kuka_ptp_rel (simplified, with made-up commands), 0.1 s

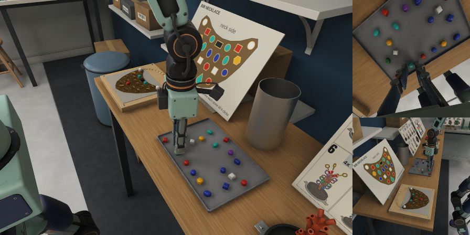R joints -10 34 -16 125 23 24 -1, 419 -26 45, 0 0 -100, -41 -91 0, 22. Torso joints 400. Base. Camera 163 -380 489, 44 64 -63, 83 -56 2

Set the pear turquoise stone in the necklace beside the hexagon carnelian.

PTP_REL {A1 0.26, A2 0.50, A3 0.31, A4 -0.16, A5 0.20, A6 -0.36, A7 -0.17}
